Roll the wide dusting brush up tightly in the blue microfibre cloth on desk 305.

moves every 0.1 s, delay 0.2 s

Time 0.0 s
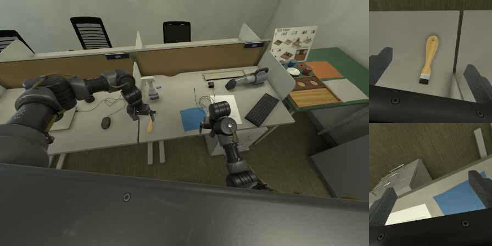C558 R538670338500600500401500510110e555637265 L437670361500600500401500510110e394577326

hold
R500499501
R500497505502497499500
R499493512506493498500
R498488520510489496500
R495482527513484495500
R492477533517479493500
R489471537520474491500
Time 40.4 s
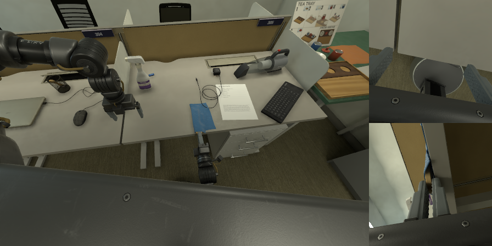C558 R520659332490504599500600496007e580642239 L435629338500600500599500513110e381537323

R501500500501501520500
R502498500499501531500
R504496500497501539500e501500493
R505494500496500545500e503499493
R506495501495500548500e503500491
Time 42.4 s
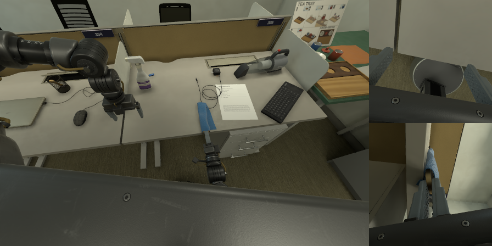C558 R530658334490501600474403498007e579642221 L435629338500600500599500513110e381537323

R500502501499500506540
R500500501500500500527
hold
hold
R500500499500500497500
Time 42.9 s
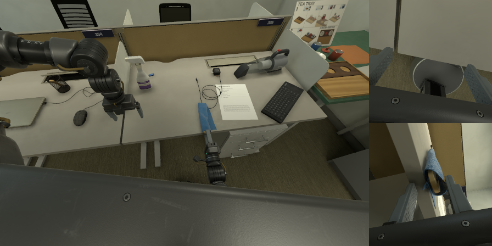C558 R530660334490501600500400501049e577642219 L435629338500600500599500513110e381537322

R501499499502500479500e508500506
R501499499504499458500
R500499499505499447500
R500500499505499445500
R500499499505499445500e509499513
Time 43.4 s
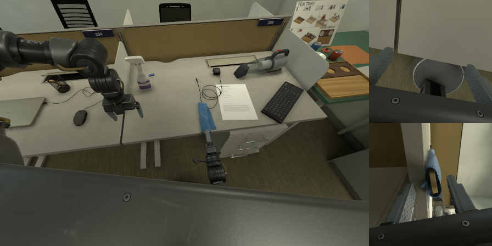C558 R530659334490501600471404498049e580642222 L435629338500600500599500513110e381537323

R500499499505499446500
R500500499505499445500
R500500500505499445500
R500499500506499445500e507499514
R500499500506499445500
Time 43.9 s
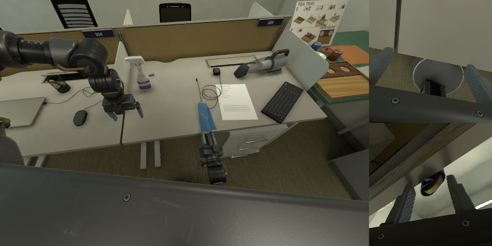C558 R530659333490502599405470491049e584641227 L435629338500600500599500513110e381537322

R500500500505499444500
R500500501505499445500
R500499501505498446500e507499514
R500499501505498445500
R500499502505498445500
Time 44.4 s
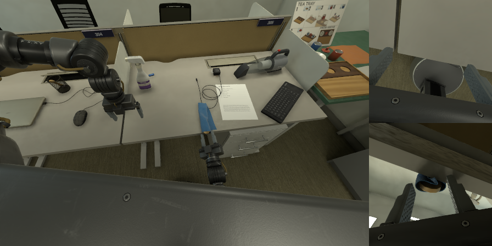C558 R530659333491503600423563491049e587641233 L435629338500600500599500513110e381537322

R500500501505498448460
R500500501503499467460
R500500500501500487460
R499499500501500498465
hold
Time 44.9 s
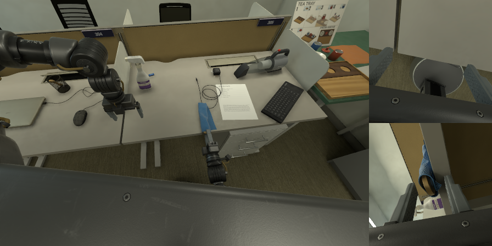C558 R530659334490504599498600496035e590640239 L435629338500600500599500513110e381537322

hold
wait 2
R500500500499500500510
R500500500499500500508e502499504
hold
hold
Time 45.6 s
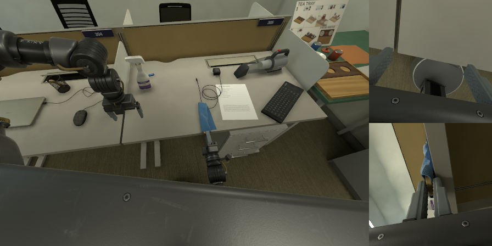C558 R530658334490503599500600497010e589640239 L435629338500600500599500513110e381537322

R500500499
R499500497
R499500496
hold
hold
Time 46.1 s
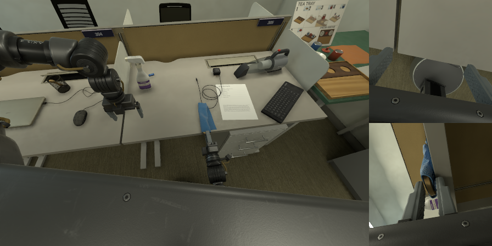C558 R530658333490504599500600496018e590640239 L435629338500600500599500513110e381537322

R500500500500500500491
R500500500500500500491
R500500500500500500492
R500500500500500500495
R500500500500500500495
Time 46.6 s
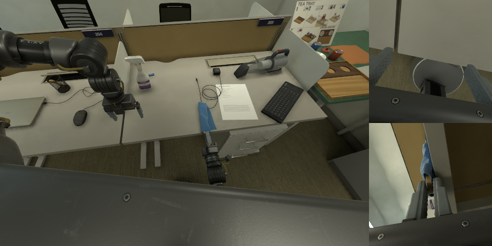C558 R530658333490504599500600496011e590640239 L435629338500600500599500513110e381537322

R500500500500500500495
hold
hold
R501500500500500510500
R502500500500500521500
R503498500499501532500
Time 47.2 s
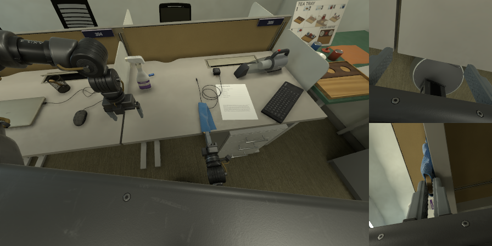C558 R530658333490503599499600496009e589640239 L435629338500600500599500513110e381537323

R503496500497501539500
R505495501495501545500e503499492
R507495501495500547500e505498493
R508496501495500549500e505499492
R508497501495500550500e504499490
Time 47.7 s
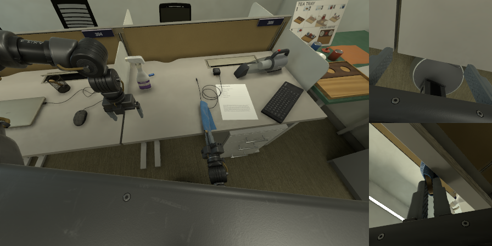C558 R532657333491501600438578493009e589640235 L435629338500600500599500513110e381537323

R508498501495500551500e503499490
R509500501494501551500e503499490
R509500501494501551500
R509500501495500551500
R509500501495500552500
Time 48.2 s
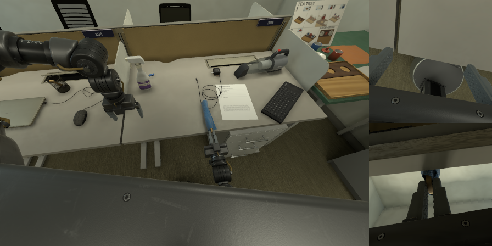C558 R536656334491502600400501491009e591640230 L435629338500600500599500513110e381537323

R509502501495501552500e500499491
R507503501495501551500e499500492
R507504501495501549500e498500492
R506506500495500548500
R505506500496500544500
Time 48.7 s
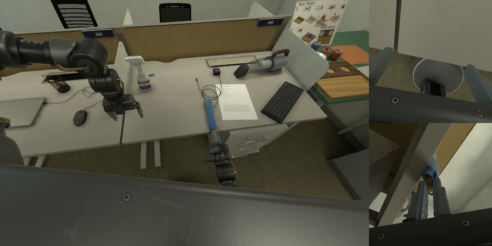C558 R540657334490501600438422495009e591639225 L435629338500600500599500513110e381537323

R504505500497501537500
R502504500497501528500
R501502500498500516500
hold
hold
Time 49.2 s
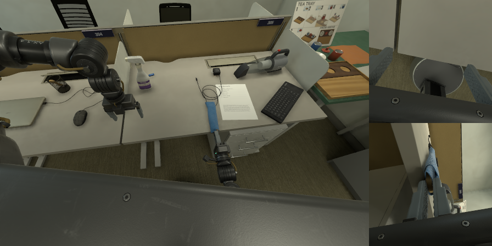C558 R542659334490501600498400501009e589640221 L435629338500600500599500513110e381537323

R500500500
hold
hold
hold
hold
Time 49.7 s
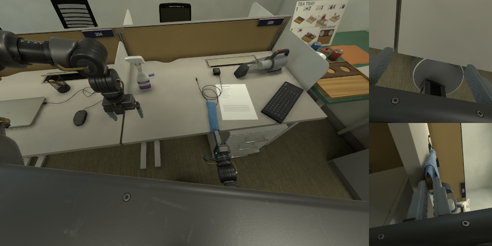C558 R542659334490501600500400501009e589640221 L435629338500600500599500513110e381537323

hold
R500500500500500500511
hold
hold
hold
R500500497
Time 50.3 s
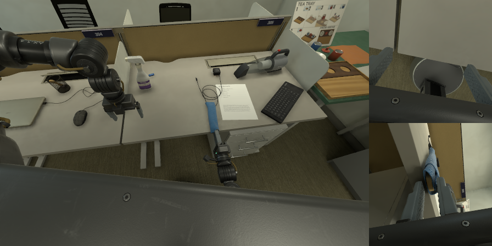C558 R542659334490501600499400501020e589640221 L435629338500600500599500513110e381537322

R500499490
R501495488
R501489492
R500489501
R499493508e501501509
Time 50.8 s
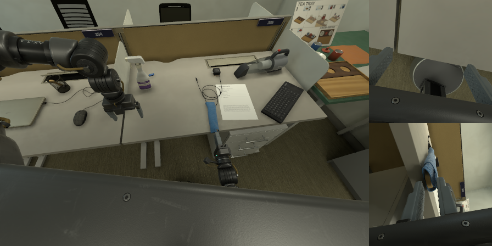C558 R542658331490501600500400501020e589639218 L435629338500600500599500513110e381537323

R499498513
R499500514
R499500510
R500499505
hold
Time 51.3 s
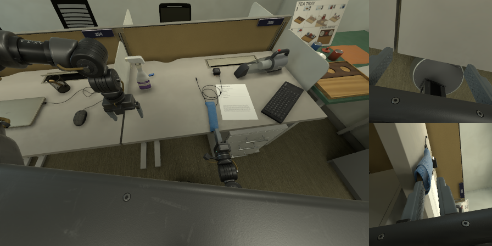C558 R542656336490501600500400501020e590639221 L435629338500600500599500513110e381537322

hold
R500500500
R500500499500500500503
R501499492
R502497482500500500528
R503492470
R504485462500500500540
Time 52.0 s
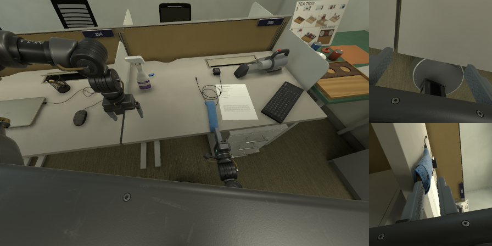C558 R542655335490501600500400501023e590639221 L435629337500600500599500513110e381537322

R504477460500500500540
R503472464500500500540e513488472
R503475473501500500534e511490480
R502483482e507493486
R501491491e502497493
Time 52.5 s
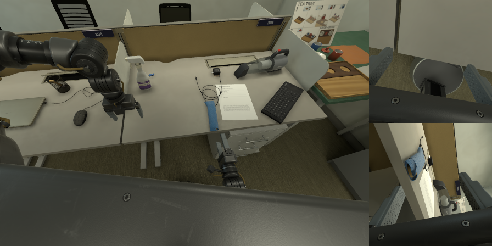C558 R544647318490502599500400502091e595635207 L435629338500600500599500513110e381537323

Re500499497
hold
hold
hold
hold
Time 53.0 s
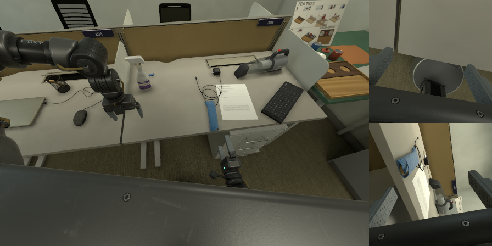C558 R544642313490501599500400501110e597633203 L435629338500600500599500513110e381537323

hold
hold
hold
hold
hold
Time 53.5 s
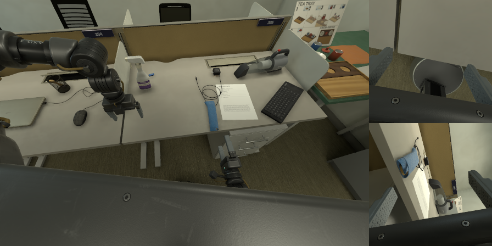C558 R544642313490501599500400501110e597633203 L435629338500600500599500513110e381537323

done
